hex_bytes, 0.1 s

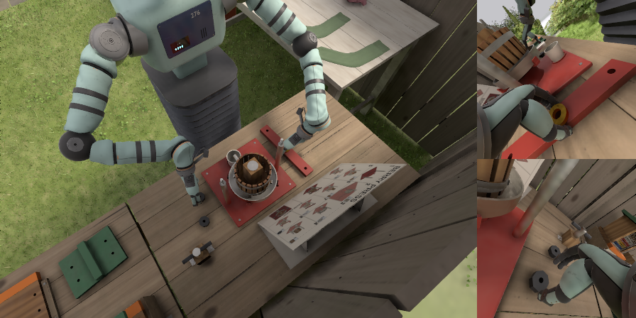R -199 907 298, 0 100 0, 17 0 -99, 52, tips 13 7 104, 18 71 105, 3 72 105. L 146 950 498, -8 99 11, 78 0 62, 35, tips 13 -15 104, 18 -62 105, 3 -63 105. Base. Camera 966, -5 90 43, 100 5 0

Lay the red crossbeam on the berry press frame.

80080080080080080059E8008008008008008008008008008117FF78D800800800C19800800800800800800800800800800800800
